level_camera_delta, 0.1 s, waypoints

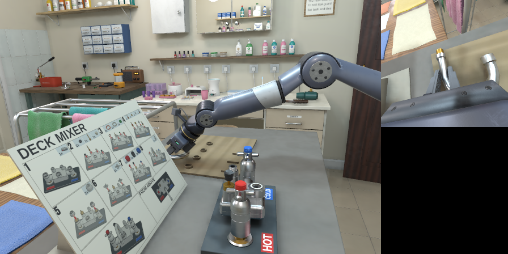R -104 374 926, -65 71 27, 38 0 93, 20. Base. Camera 416, -1 28 96, 100 4 0

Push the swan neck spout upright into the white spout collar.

R540420460484528473481 B500501500
